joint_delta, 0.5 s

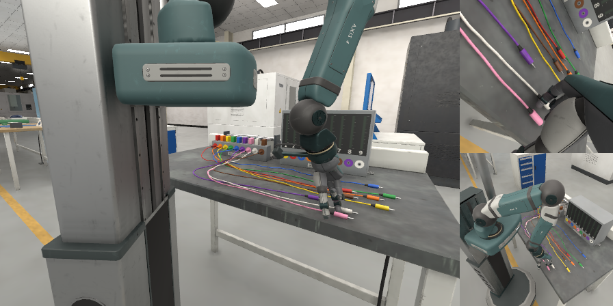R joints -20 60 141 -50 -37, 352 96 24, 10 -35 -93, 65 74 -21, 51, tips 15 1 125, 15 91 125, 7 43 74. Torso joints 820. Base. Camera 129 -393 260, -5 98 -20, 100 5 0

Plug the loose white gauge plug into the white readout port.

R479505480500451501t501500500i500500498m500500500
